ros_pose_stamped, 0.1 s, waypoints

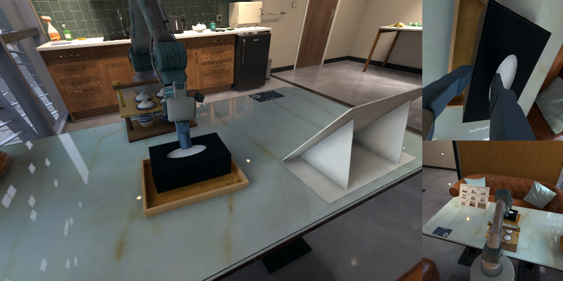R 657 -237 848, 28 -14 -95, 85 -43 31, 39. Base. Camera 1059 -513 1187, -60 57 -56, 71 71 -3
pose: {position: {x: 0.6571, y: -0.2365, z: 0.8480}, orientation: {x: 0.841, y: 0.517, z: 0.084, w: 0.135}}
gripper: {position: 0.0391}
base: {forward: 0.0000, left: 0.0000, turn_left: 0.000}

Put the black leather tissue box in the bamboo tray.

pose: {position: {x: 0.6561, y: -0.2362, z: 0.8301}, orientation: {x: 0.838, y: 0.523, z: 0.085, w: 0.132}}
gripper: {position: 0.0542}
